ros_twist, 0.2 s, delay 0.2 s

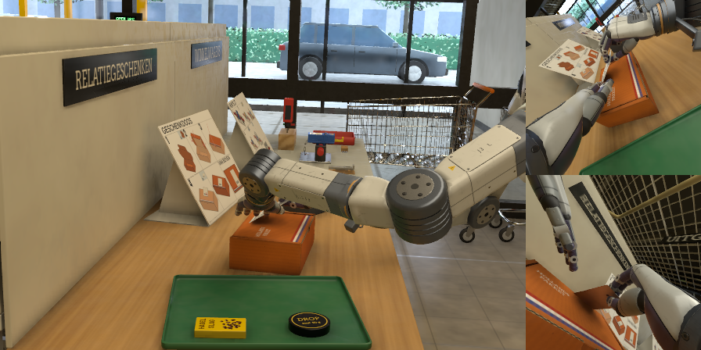R 636 -36 130, 85 -22 -47, 50 9 86, 0, tips 15 44 123, 23 55 125, 7 55 125, -11 43 56, -22 42 51. L 641 149 86, 4 -13 -99, -32 94 -14, 29, tips 55 -104 74, 27 -143 97, 4 -153 102, -18 -145 97, -39 -121 88. Base. Camera 281 1493 538, 26 -94 -22, -96 -27 3

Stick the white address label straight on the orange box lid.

right_twist: {linear: {x: -0.027, y: -0.002, z: -0.071}, angular: {x: -0.06, y: 0.65, z: 0.00}}
right_gripper: {position: 0.000}
right_thumb: {thumb_x: 0.000, thumb_y: 0.000, thumb_z: 0.000}
right_index: {index_x: 0.000, index_y: 0.000, index_z: 0.000}
right_middle: {middle_x: 0.000, middle_y: -0.008, middle_z: 0.001}
right_ring: {ring_x: 0.000, ring_y: 0.000, ring_z: 0.000}
right_little: {little_x: 0.000, little_y: 0.000, little_z: 0.000}
left_twist: {linear: {x: 0.035, y: -0.062, z: -0.022}, angular: {x: 0.00, y: 0.00, z: 0.00}}
left_gripper: {position: 0.028}
left_thumb: {thumb_x: 0.000, thumb_y: 0.000, thumb_z: 0.000}
left_index: {index_x: 0.000, index_y: 0.000, index_z: 0.000}
left_middle: {middle_x: 0.000, middle_y: 0.000, middle_z: 0.000}
left_ring: {ring_x: 0.000, ring_y: 0.000, ring_z: 0.000}
left_little: {little_x: 0.000, little_y: 0.000, little_z: 0.000}
cmd_vel: {linear: {x: 0.000, y: 0.000}, angular: {z: 0.00}}
